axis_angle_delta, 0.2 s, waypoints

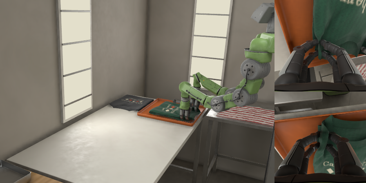R 501 -329 30, 0 6 -100, 8 99 6, 0, tips 19 -3 147, 18 13 147, -18 11 148, -18 -6 148. L 514 -114 33, 0 -28 -96, 0 -96 28, 0, tips 19 6 148, 18 -10 148, -18 -8 148, -18 8 148. Base. Camera 21 1792 779, 40 -87 -28, -90 -43 3

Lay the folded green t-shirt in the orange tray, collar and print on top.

right position: 0.0 0.0 -0.1; rotation: -0.38 0.81 -0.45 0.1; gripper: 0.0; thumb: 0.0 3.5 -2.6; index: 0.0 -4.8 -3.6; middle: 0.0 -4.8 -3.8; ring: 0.0 4.7 -4.0
left position: 0.0 0.5 -0.1; rotation: 0.80 0.43 0.41 0.2; gripper: 0.0; thumb: 0.0 -3.6 -2.6; index: 0.0 5.0 -4.0; middle: 0.0 4.8 -4.0; ring: 0.0 -4.8 -4.0
base: 0.0 0.0 0.0
